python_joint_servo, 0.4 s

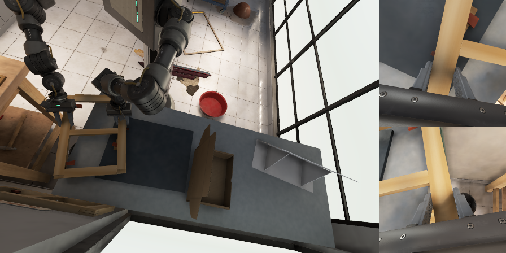R joints 77 1 -103 68 -36 -18 -79, 643 97 914, 42 45 -79, 73 -68 1, 40. L joints 92 29 -122 119 -73 -23 46, 453 273 911, 17 19 -97, 73 -68 -1, 40. Torso joints 822. Base. Camera 635 648 1803, -43 -10 -90, -63 75 21
right.servo_j([1.336, 0.020, -1.790, 1.180, -0.624, -0.319, -1.385])
right.gripper.move(0.040)
left.servo_j([1.605, 0.509, -2.128, 2.069, -1.268, -0.401, 0.808])
left.gripper.move(0.040)
torso.move(0.822)
base.move(0.000, 0.000, 0.000)

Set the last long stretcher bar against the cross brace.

right.servo_j([1.334, 0.023, -1.787, 1.190, -0.621, -0.320, -1.380])
right.gripper.move(0.000)
left.servo_j([1.607, 0.504, -2.127, 2.070, -1.271, -0.405, 0.823])
left.gripper.move(0.000)
base.move(0.000, 0.000, 0.026)
